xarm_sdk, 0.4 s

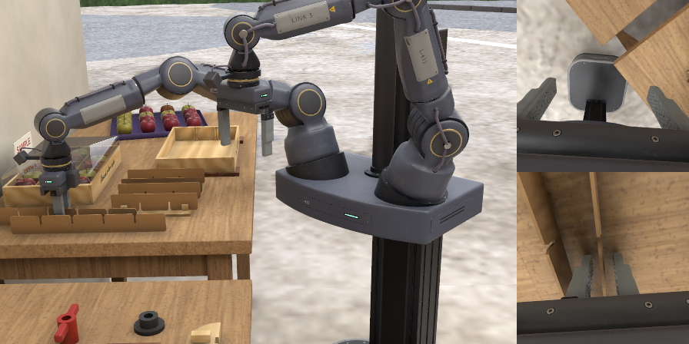R 643 -433 22, 0 0 -100, -76 -65 0, 24. L 446 -9 233, 0 0 -100, 0 -100 0, 110. Base. Camera 1301 898 578, -67 -68 -31, -71 71 -3
right.set_servo_cartesian([643.4, -432.5, 22.5, 179.9, -0.2, -49.3])
right.set_gripper_position(185)
left.set_servo_cartesian([445.6, -8.6, 233.1, -179.9, 0.1, 0.0])
left.set_gripper_position(850)
base.move(0.0, 0.0, 0.0)

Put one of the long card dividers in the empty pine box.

right.set_servo_cartesian([643.5, -432.5, 22.7, 179.9, -0.1, -49.3])
right.set_gripper_position(0)
left.set_servo_cartesian([445.5, -8.5, 233.1, -179.9, 0.1, 0.0])
